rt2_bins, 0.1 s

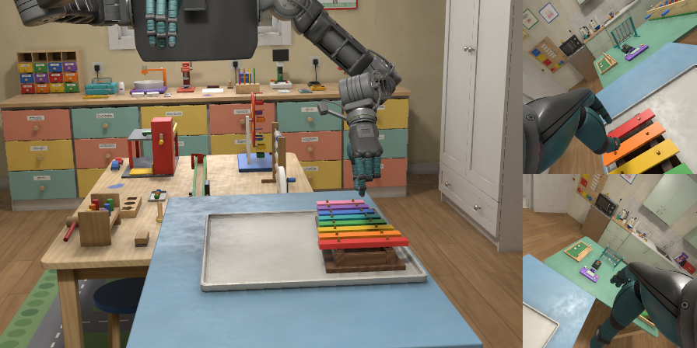R 625 -28 497, 0 0 -100, 100 0 0, 96, tips 15 -12 123, 21 106 124, 4 106 125, -13 107 122. L 528 352 171, 1 0 -100, -100 0 -1, 18, tips 15 -24 124, 15 -70 126, 7 -44 70, -10 -40 65. Camera 1924 66 555, -97 5 -24, 6 100 -2

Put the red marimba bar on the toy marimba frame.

0 128 128 128 128 128 128 0 128 128 128 128 128 128 128 128 128 128 128 128 127 128 129 128 128 128 208 128 128 128 128 128 128 128 128 128 128 128 128
